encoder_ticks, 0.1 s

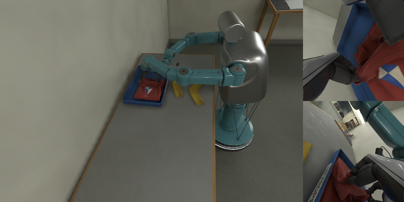R joints 98 11 -85 78 81 -31 -15, 620 131 86, 33 31 -89, 16 91 37, 0, tips 15 37 125, 22 51 126, 5 47 125. L joints 106 12 -82 43 85 -62 -61, 763 131 85, 42 35 -84, -21 94 28, 0, tips 16 -39 125, 22 -54 126, 5 -49 127. Torso joints 161. Base. Camera 326 1142 962, 25 -65 -72, -96 -23 -12
3164,2178,1081,2939,2966,1695,1874,0,15,37,125,22,51,126,5,47,125,3252,2187,1113,2532,3018,1340,1355,0,16,-39,125,22,-54,126,5,-49,127,161,0,0,2048

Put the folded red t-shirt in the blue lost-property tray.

3129,2209,1087,2956,2981,1728,1831,0,20,75,106,18,25,112,5,36,118,3245,2149,1094,2503,2993,1341,1357,0,19,-77,106,19,-30,114,5,-35,119,161,0,0,2048
